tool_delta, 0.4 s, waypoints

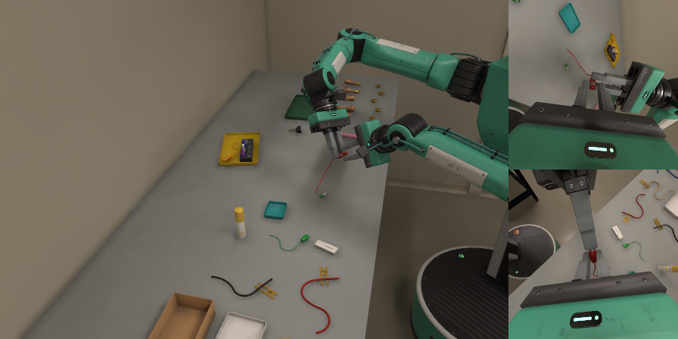R 191 643 1030, 20 76 -62, -83 -20 -52, 13. L 210 625 1004, -53 60 60, -22 -78 59, 19. Camera 832, -4 55 83, 100 7 0

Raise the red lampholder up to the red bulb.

R500500500500500500487 L500499500501500389500
